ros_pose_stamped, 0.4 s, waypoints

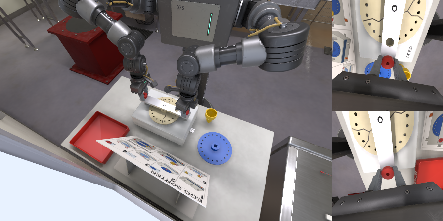R 456 -143 162, 0 0 -100, 100 -1 0, 31. L 480 84 161, 0 0 -100, -98 22 0, 31. Base. Camera 867 177 787, -49 -24 -84, -36 93 -6
right_pose: {position: {x: 0.4556, y: -0.1432, z: 0.1618}, orientation: {x: -0.711, y: -0.703, z: -0.001, w: 0.002}}
right_gripper: {position: 0.0308}
left_pose: {position: {x: 0.4800, y: 0.0845, z: 0.1606}, orientation: {x: 0.626, y: -0.780, z: 0.000, w: 0.001}}
left_gripper: {position: 0.0306}
base: {forward: 0.0000, left: 0.0000, turn_left: 0.000}

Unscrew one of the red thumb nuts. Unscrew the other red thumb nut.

right_pose: {position: {x: 0.4560, y: -0.1446, z: 0.1614}, orientation: {x: -0.294, y: -0.956, z: 0.002, w: -0.002}}
right_gripper: {position: 0.0210}
left_pose: {position: {x: 0.4803, y: 0.0846, z: 0.1616}, orientation: {x: 0.920, y: -0.391, z: 0.000, w: 0.000}}
left_gripper: {position: 0.0208}
base: {forward: -0.0004, left: 0.0000, turn_left: 0.000}
